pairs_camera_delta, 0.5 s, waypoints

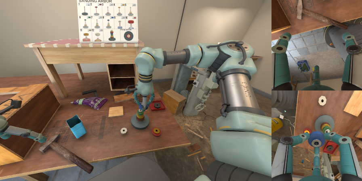R 43 77 490, 0 84 55, 4 -55 84, 44, tips 0 -30 146, 25 15 145, -26 15 146. L -402 189 287, 0 84 55, 91 -23 35, 142, tips 0 82 147, 71 -41 147, -71 -41 147. Base. Head -25 33. Camera 1302, 0 -84 -55

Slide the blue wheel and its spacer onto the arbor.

R: position x=-11 y=-27 z=+43 rotation rx=+0.2 ry=-3.3 rz=-2.4 grip=-15 thumb thumb_x=+0 thumb_y=+8 thumb_z=-3 index index_x=-10 index_y=-6 index_z=-4 middle middle_x=+11 middle_y=-6 middle_z=-4 | L: position x=+0 y=+0 z=+0 | base forward=+0 left=+0 turn_left=+0.0
